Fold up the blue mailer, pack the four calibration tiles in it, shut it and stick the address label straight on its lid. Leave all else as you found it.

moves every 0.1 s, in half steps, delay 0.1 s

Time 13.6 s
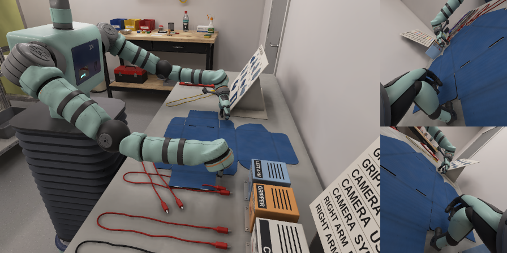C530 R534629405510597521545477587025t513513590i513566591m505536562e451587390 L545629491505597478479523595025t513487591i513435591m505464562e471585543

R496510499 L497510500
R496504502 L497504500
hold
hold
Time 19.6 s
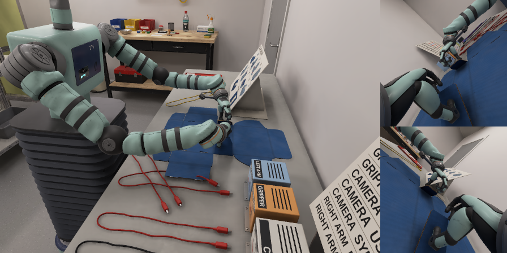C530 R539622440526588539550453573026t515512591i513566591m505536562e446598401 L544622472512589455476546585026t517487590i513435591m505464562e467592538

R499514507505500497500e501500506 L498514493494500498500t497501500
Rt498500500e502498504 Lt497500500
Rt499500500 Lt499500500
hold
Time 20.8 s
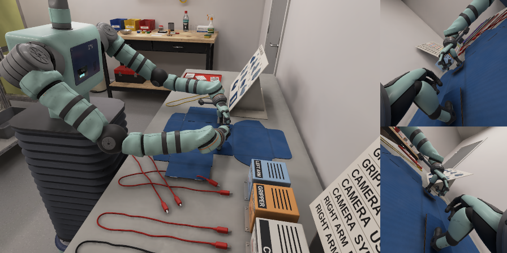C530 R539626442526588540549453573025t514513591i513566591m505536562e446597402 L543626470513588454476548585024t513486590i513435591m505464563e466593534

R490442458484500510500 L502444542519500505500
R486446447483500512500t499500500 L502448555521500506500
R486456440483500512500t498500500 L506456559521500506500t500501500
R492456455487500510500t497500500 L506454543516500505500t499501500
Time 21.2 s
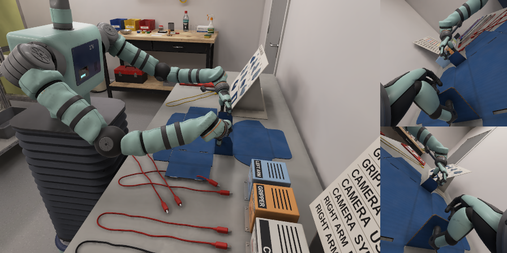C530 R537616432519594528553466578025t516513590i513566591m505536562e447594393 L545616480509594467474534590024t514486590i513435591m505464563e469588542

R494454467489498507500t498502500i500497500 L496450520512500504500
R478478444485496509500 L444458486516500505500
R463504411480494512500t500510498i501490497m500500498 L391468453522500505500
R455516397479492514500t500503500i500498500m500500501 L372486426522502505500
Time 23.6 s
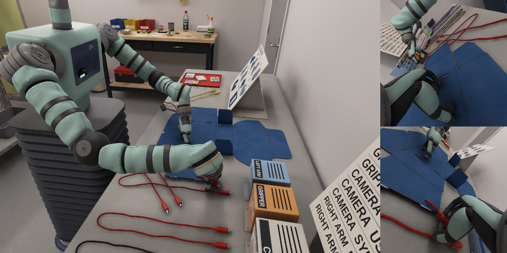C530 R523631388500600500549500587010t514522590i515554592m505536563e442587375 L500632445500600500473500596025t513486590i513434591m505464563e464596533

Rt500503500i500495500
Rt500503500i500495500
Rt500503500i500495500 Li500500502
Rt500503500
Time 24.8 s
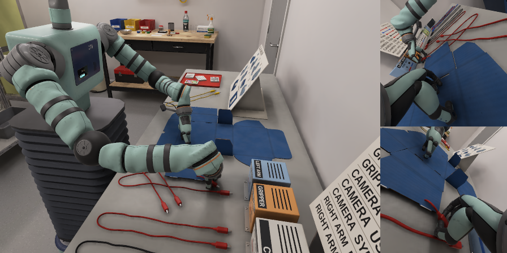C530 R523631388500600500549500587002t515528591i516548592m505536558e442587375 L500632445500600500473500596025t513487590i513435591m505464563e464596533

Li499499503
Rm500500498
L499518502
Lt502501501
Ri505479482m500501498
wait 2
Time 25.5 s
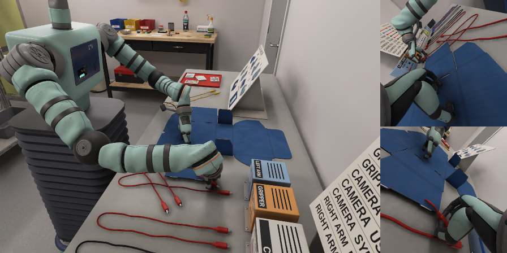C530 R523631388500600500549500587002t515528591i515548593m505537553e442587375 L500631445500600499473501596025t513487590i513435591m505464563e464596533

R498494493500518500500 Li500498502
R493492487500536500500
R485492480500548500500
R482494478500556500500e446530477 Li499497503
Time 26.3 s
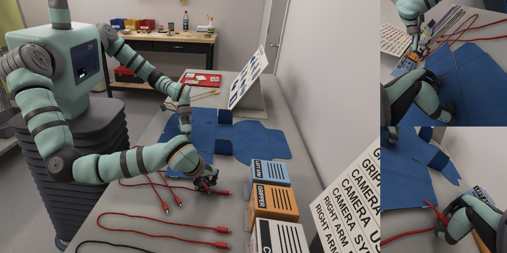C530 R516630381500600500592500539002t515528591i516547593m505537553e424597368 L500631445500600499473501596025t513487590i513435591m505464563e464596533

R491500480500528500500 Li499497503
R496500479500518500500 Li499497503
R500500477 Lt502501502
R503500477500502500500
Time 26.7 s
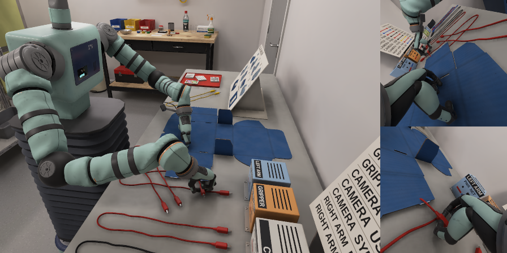C530 R515630378500600500597500524002t516528591i516547592m505537553e421598367 L500632445500600499473501596025t513486590i513434591m505464563e464596533

R505498481
R504498485
hold
hold
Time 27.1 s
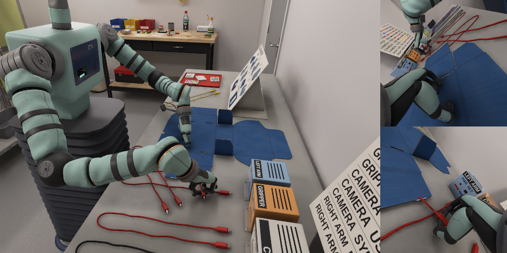C530 R516630376500600500597500524002t517528591i516547592m505537553e422597366 L500631445500600499473501596025t513486590i513434591m505464563e464596533

Lt502502502
hold
Lt502503502
hold
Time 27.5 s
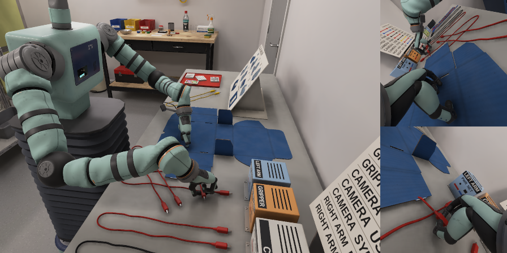C530 R516630375500600500597500524002t517528591i516547592m505537553e422597366 L500631445500600499473501596024t513486590i513434591m505464563e464596533

hold
hold
R501498496 Li499499503
Lt502504502
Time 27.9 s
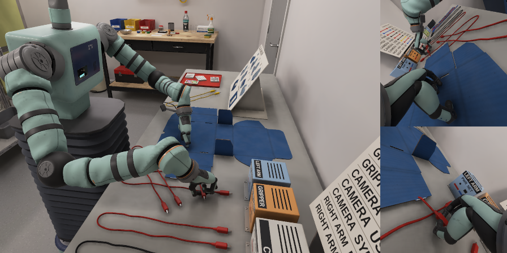C530 R516630375500600500597500524002t517528591i516547592m505537553e422597366 L500631445500600499473501596025t513486590i513434591m505464563e464596533

hold
hold
Lt502504502
hold
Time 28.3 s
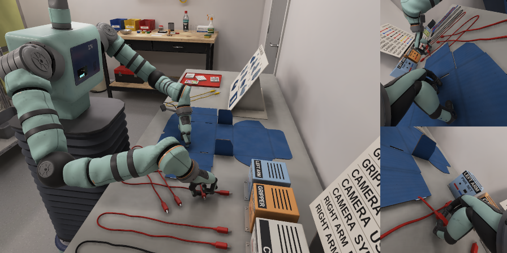C530 R516630375500600500597500524002t517528591i516547592m505537553e422597366 L500631444500600499473501596025t513486590i513434591m505464563e464596533

hold
hold
Lt502505502
hold
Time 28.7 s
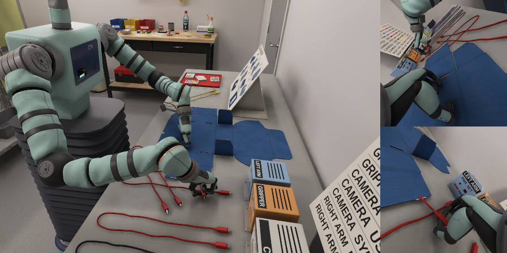C530 R516630375500600500597500524002t517528591i516547592m505537553e422597366 L500631444500600499473501596025t513486591i513434591m505464563e464596533

hold
hold
hold
hold
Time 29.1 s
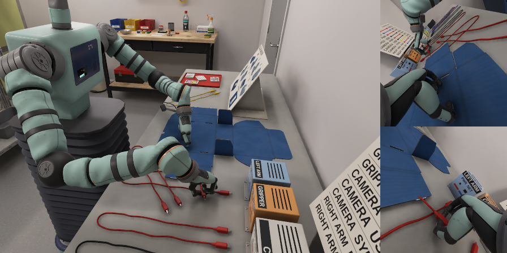C530 R516630375500600500597500524001t517528591i516547592m505537553e422597366 L500631444500600499473501596025t513486591i513434592m505464563e464596533

Rt499521485i504480484m500501500
hold
Lt503506501
Li500499502
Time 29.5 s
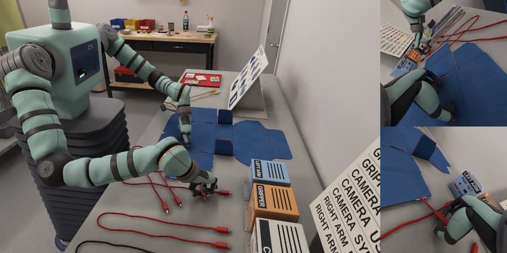C530 R516630375500600500597500524002t516528591i516547592m505538553e422597366 L500631444500600499473501596025t513486591i513434592m505464563e464596533

hold
hold
hold
hold
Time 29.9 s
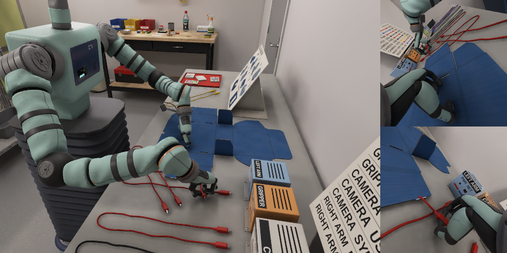C530 R516630375500600500597500524002t516528591i516547592m505538553e422597366 L500631444500600499473501596025t513486591i513435592m505464563e464596533

R501498493
R502498488 Lt503506500
R501498486
R501500486 Lt504506500i499499502
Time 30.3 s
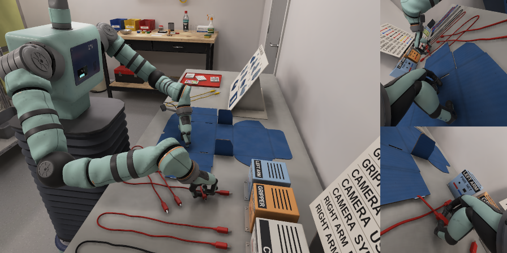C530 R516630374500600500597499524002t515528591i516547592m505538553e422597366 L500631444500600499473501596025t513486591i513434592m505464563e464595533

R501500486
R500498487
R500498490 L498518506502498501500
Rt500520486i504479482
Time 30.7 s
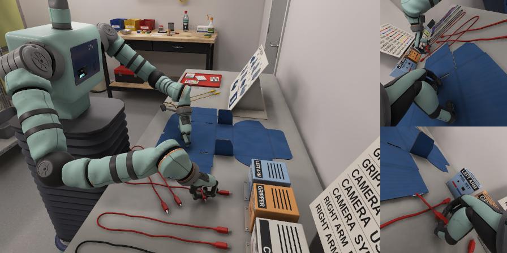C530 R516630372501600500597499524002t515528590i516547593m505538553e422596366 L500631444500600499474501596025t514487591i513434592m505464563e464596533

hold
Lt503506499
Li499499501
hold
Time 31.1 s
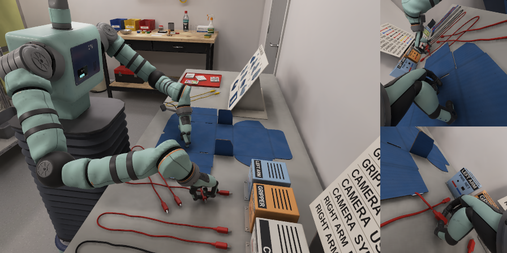C530 R516630372501600500597499524002t515528591i516547592m505538553e422596365 L500631444500600499473501596026t514487590i513434592m505464563e464596533

Lt501503500i500500501
Lt499499500i500503500m500500499
Lt499496500i501507499m500500498
Lt500492499i502511498m500500497
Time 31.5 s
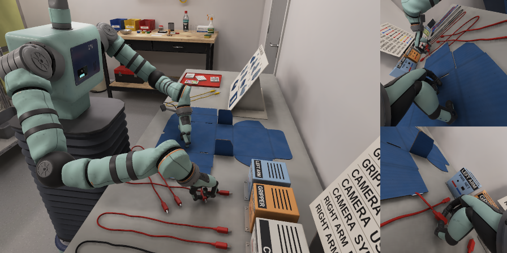C530 R516630372501600500597499524002t514528591i516547592m505538553e422596365 L500632444500600499473501596025t514487590i513434591m505464562e464596533

Lt500492499i501509498m500500497
Lt500496500i500502500m500500497
Lt500500501i499497501m500500497
Lt499508502i498491502m500500503
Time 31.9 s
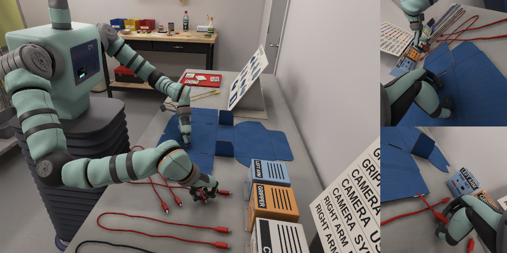C530 R516630372500600500597500524002t513528590i516547593m505538553e422596365 L500632445500600500473500596014t514480588i515443589m505464559e464596533

Lt499509503i498489503
Lt499510503i498488503
Lt499510503i498490503
R498498506499500502500 Lt500511502i499492503
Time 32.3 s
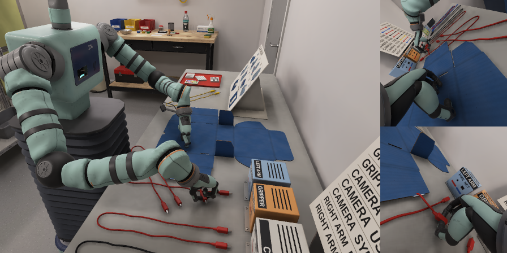C530 R516630371500600500597499524002t513528590i516547593m505538553e422596365 L500632444500600500473500596021t513483590i513435590m505464562e464596533

R497496513499502502500t503521486 L499512507t500513501i498491502
R502496514502494501500 L499500507t500521503i499484505e494506501
R508496512502482501500 L499486507t500529507i500476509
R513494513500472500500 L499478504t499529508i501477509
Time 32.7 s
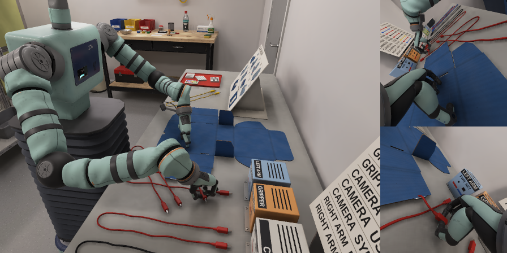C530 R516630373500600500596500526002t513528591i516547593m505538553e422596366 L500631445500600500473500596038t513495593i512425594m505464562e464596533

R516490515500466500500 L499474502t501519505i503489506
R517490514500462500500 L495476491500504500500t499501504i501502504
R516492513500460500500 L492484481500510500500t500493503i500506503
R516492515501460498500 L489488466500516500500t500492503i499505502
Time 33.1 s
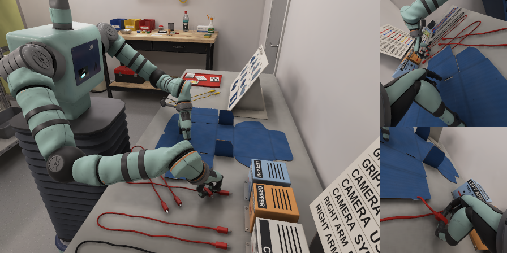C530 R520629376499600500586500551002t513528591i516547593m505538553e428593366 L500626443500600500475500597067t512515601i514409603m505464562e466594532

R517494517500460500500 L489486453500520500500
R515494517498460499500 L490488456498518499500
R512494517500464500500 L491490470498514499500
R510494516500468500500 L494496485t500499500
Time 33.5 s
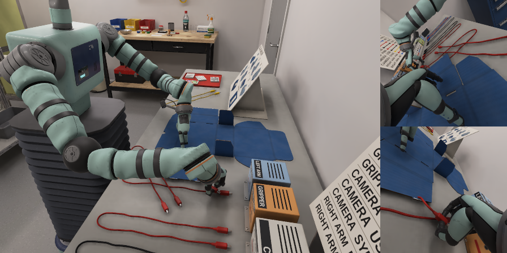C530 R524628379500600500567500574002t513528591i516547593m505538553e437588370 L498624434500600500488500599059t513509604i513413604m505464562e468591524

R507494516498470499500 L495504496
R506496515498476499500 L497510503
R504496511500480500500 L497512503
R502496510500486500500 L497514500
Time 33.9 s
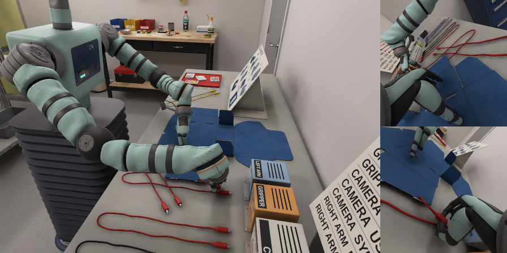C530 R526628382500600500550500587002t513528591i516547593m505538553e445583374 L498626433500600500490500599058t513508604i513413604m505464562e468591522

R500496510500490500500 L497516500
R498496506499492502500t505521487i505479482 L497514503
R499496504497494500500 L497512503
L499514504
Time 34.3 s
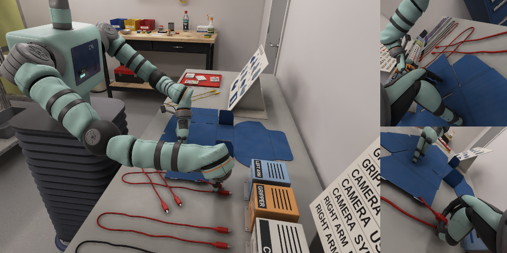C530 R527628383500600500543500590003t513527591i516547593m505538553e449580377 L497629432500600500490500599058t512509603i513413604m505464562e467592522

R500498503500500500500 L499516504
hold
hold
L501516506t502499500
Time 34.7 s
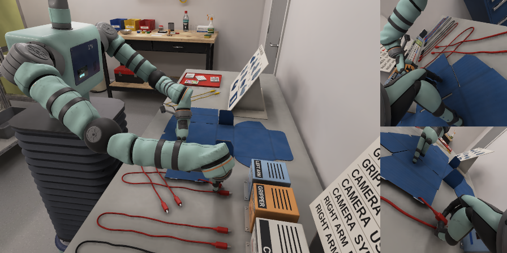C530 R527628383500600500542500591003t514527591i515547592m505538553e450579378 L497629432500600500490500599059t512509603i512413604m505464562e467592521

R499496502
Lt503498500i501501500
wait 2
Lt502497501
Lt502496501i500502501
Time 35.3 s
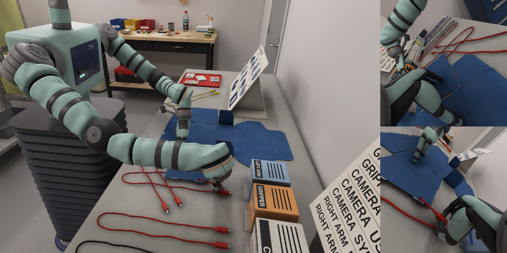C530 R527628383500600500542500591003t514527591i515547592m505538553e450579378 L497629432500600500490500599059t512509603i513412604m505464562e467592521

Lt503494501i500504501
Lt503495501i501506501
Li501507502
Li500509503
Li500511503
Li500512503
Li501513503
Li501514503
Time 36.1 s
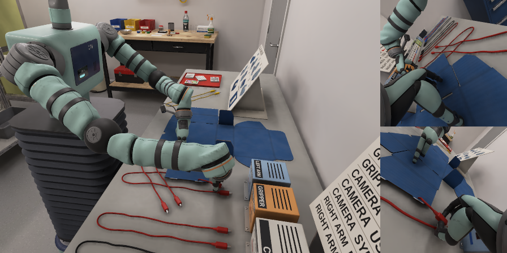C530 R527628383500600500542500591003t514527591i515547592m505538553e450579378 L497629432500600500490500600059t512510603i513413604m505464562e467592521

Li501515503
hold
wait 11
R503498503500496500500 L499520504
R506500502500494500500 L499522504
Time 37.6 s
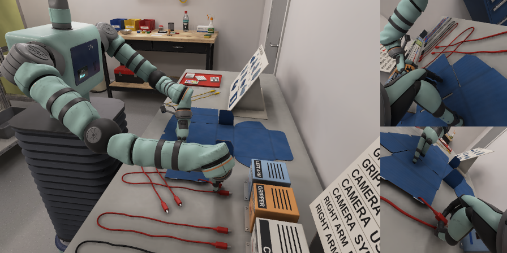C530 R527628383500600500542500591003t514527591i515547592m505538553e450579378 L497629432500600500490500599059t512510603i513414605m505464562e467592521

R513498500500494500500 Lt503494501
R514498498500496500500
R514496498
R508496499e539436534
